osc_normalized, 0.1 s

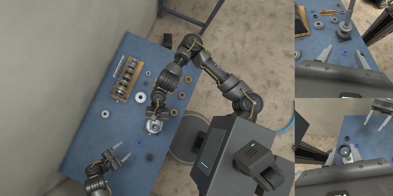R 406 15 306, -26 72 -64, 94 34 0, 39. L 512 202 208, -38 -66 -64, -87 50 0, 69. Camera 467 -16 1231, 5 -10 -99, -91 -41 0

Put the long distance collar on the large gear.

[0.001, 0.001, -0.069, 0.000, 0.000, 0.000, 0.59, 0.000, 0.000, 0.000, 0.000, 0.000, 0.000, -0.26]
